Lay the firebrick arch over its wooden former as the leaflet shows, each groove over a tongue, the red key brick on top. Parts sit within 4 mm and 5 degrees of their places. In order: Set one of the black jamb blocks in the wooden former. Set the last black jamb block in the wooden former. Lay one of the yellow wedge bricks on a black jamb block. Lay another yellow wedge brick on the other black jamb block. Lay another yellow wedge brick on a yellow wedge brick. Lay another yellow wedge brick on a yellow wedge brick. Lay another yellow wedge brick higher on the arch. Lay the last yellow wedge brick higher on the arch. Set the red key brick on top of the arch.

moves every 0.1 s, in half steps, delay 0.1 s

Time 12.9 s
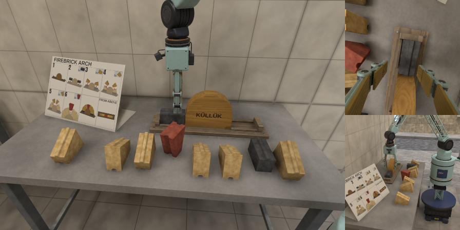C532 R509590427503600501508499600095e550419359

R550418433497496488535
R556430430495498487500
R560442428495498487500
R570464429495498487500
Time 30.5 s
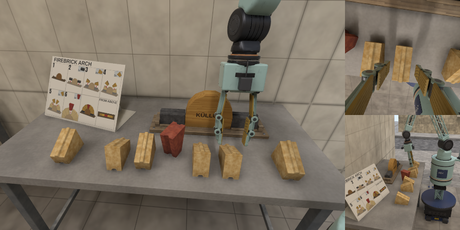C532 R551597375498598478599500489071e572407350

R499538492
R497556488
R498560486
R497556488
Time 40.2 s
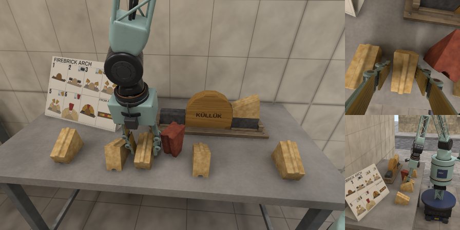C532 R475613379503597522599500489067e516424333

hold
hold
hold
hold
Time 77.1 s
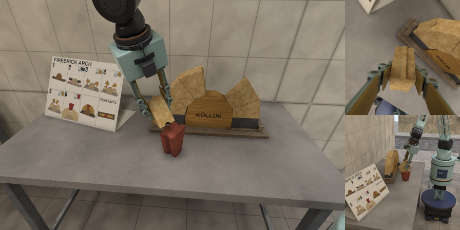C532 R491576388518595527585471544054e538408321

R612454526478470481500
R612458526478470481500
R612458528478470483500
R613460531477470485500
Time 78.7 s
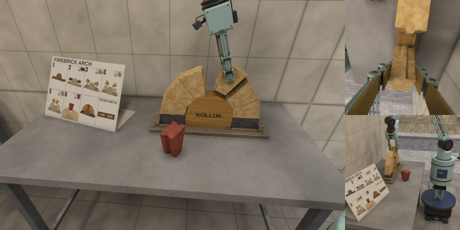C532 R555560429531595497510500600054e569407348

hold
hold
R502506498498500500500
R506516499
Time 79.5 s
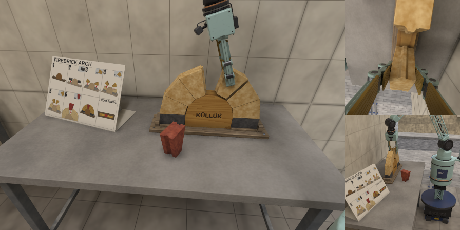C532 R557566429531595497510500600054e569409351

R502504500
R502506500500500500530
hold
hold
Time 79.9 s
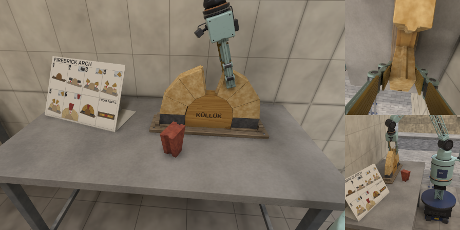C532 R557567429531595497510499600054e569409351

hold
hold
hold
hold
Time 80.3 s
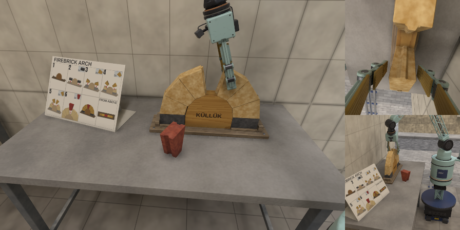C532 R557567429531595497510500600084e569409351

hold
R488476503500494504500
R471450505497486510500
R454420501496478516500
R440414493494474519500
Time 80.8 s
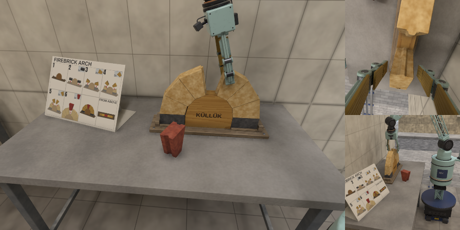C532 R552558430526597498501502600084e571406346

R428412476494470521500
R420426461494466521491
R410450444494464519500
R407476433496462518488
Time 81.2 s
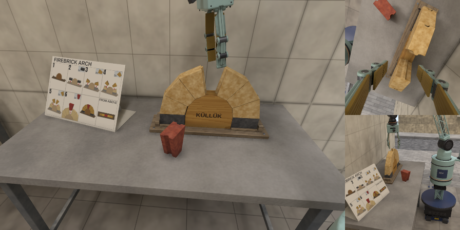C532 R536543423513599500477503597075e574400333

R407512429496462516500
R413538428494460515500
R423564433494460513500
R433578436495460511500
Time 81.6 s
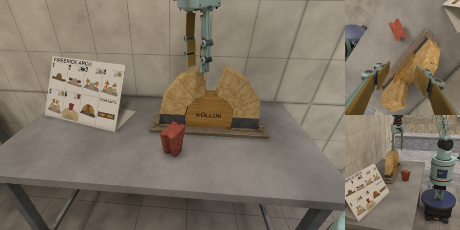C532 R518549409505600501451502587072e570399327

R444592442497460510500
R453600449497460508500
R461604451497460508500
R465606454497462506500
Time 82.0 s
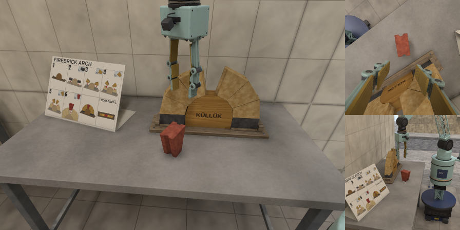C532 R508568398502600501428501569072e560402331

R467606456500468504500
R470598459500472504500
R479576470500480504500
R488550481500488504500
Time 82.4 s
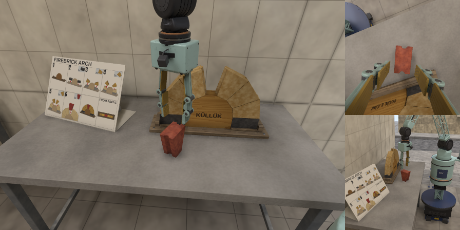C532 R502588391501600501416501554072e549409338

R495524487498494502500
hold
hold
R500500500500500502500
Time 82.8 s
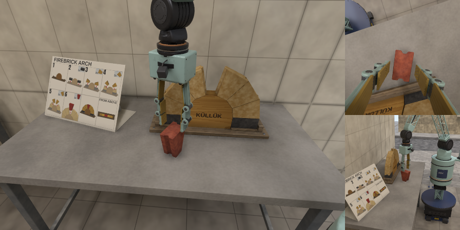C532 R501591389501600500414501551072e547410339

hold
hold
R500516500
R500532500
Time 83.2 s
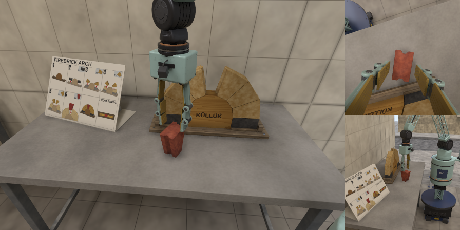C532 R501591389500600500414500551072e547410339

R500550500
R500552498
R500552500
R500540500502500500469
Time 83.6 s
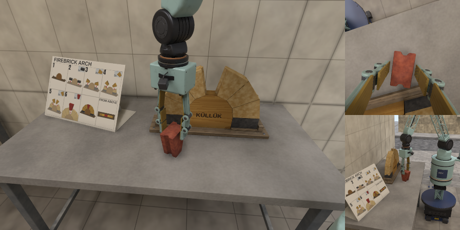C532 R501602389500600500414501551072e541416346

R500524500
R500510500
hold
hold
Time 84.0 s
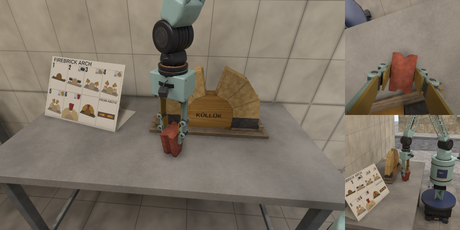C532 R501605389500600500414500551054e540417347

hold
hold
R511484505500506500500
R527464509498512500500
R541440515498520502500
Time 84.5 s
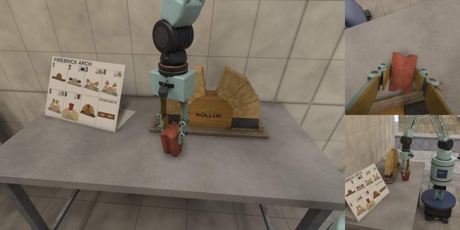C532 R503604390501600500416500554054e542416346

R546424517498524502500
R552416520498528500500
R556412522498532498500
R560410525498536496500
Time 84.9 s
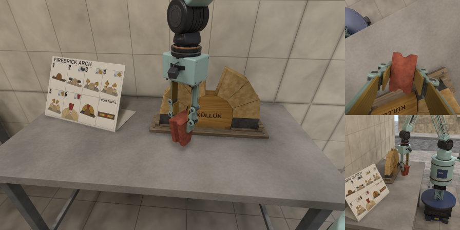C532 R513589393499600498427500568054e557407340

R559406527498538496500
R561404529498538496500
R561404531498540498500
R557406532498540498500
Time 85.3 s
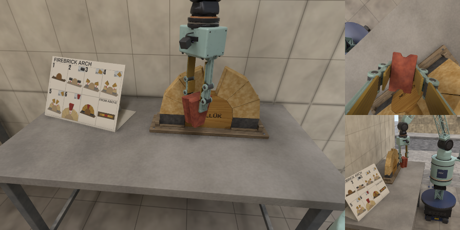C532 R525571398499600497447502585054e571400331

R555406534498540496500
R548410539501540494500
R544416543501538494500
R533428546500536496500
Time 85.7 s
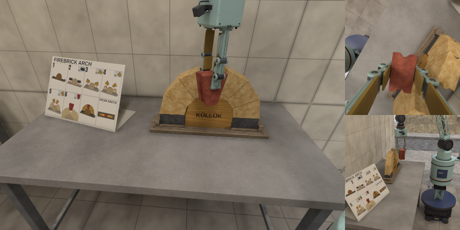C532 R536552406499600496474504596054e580396325

R525438551500532498500
R516452558502530498500
R507468563504526496500
R503492569506522497500
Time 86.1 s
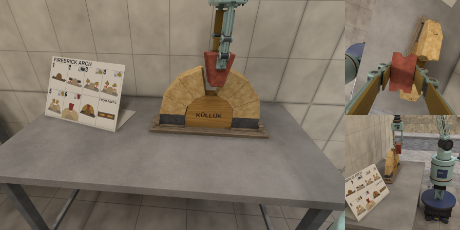C532 R541541416499600496496504600054e582397328

R502508571506520499500
R502518559506514501500
R500518540506508501500
R500510520506504499500
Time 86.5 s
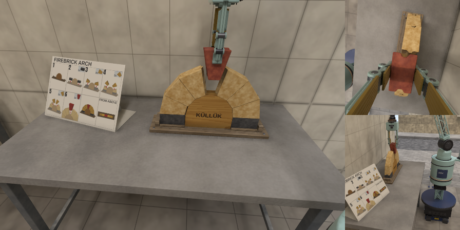C532 R541544429499600498509502600054e580400337

hold
hold
hold
R500510498
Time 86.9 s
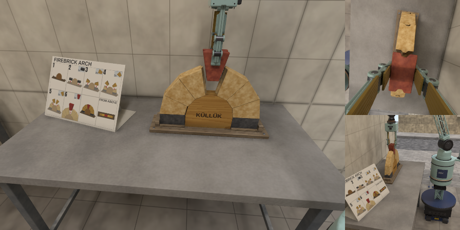C532 R541545431500600500510500600054e579400336

R500526498
R500540498
R500540498
R500538500
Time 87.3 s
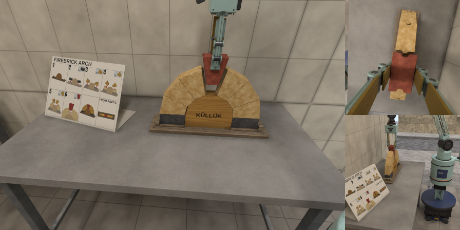C532 R541552430500600500510500600054e578402340

R500532500
R500528498
R500520498
R500512500
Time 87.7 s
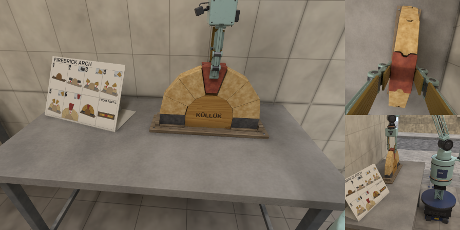C532 R541559430500600500510500600054e577404343

R500512500500500500530
hold
hold
hold
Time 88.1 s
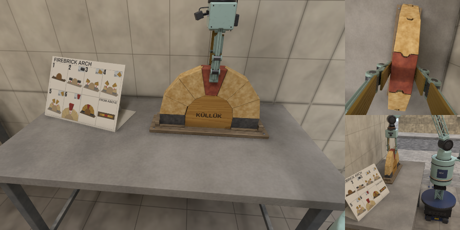C532 R541561430500600500510500599067e576404344

hold
hold
hold
hold
R500474500
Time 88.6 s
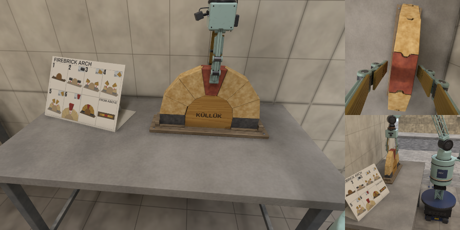C532 R541561430500600500510500600084e576404344

R500446500
R500416500
R500404500
R500400500
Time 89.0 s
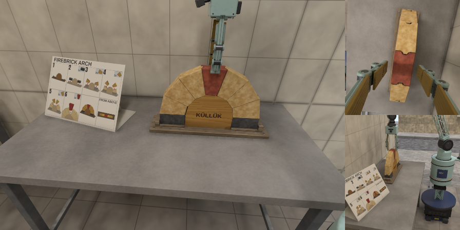C532 R541547430500600501510499600084e579400337

R500404500
R500428502
R500454500
R500480502
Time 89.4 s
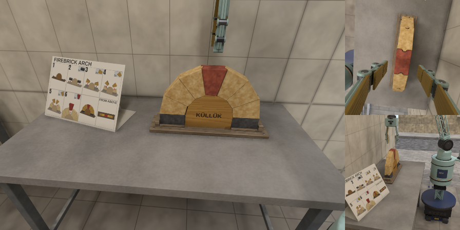C532 R541531430500600501510499600084e582397330

hold
hold
R498500500
hold
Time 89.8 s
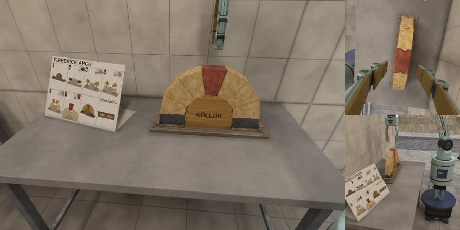C532 R541530430500600500510500600084e582398330

hold
hold
hold
hold
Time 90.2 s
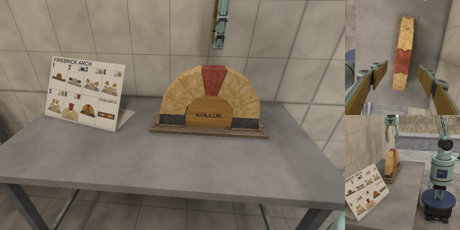C532 R541530430500600500510500600084e582398330

hold
hold
hold
hold
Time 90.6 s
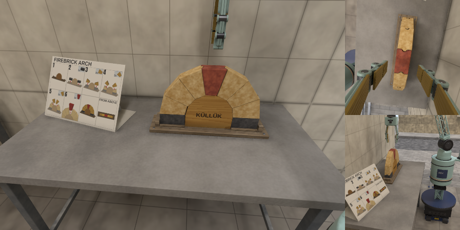C532 R541530430500600500510500600084e582398330

done
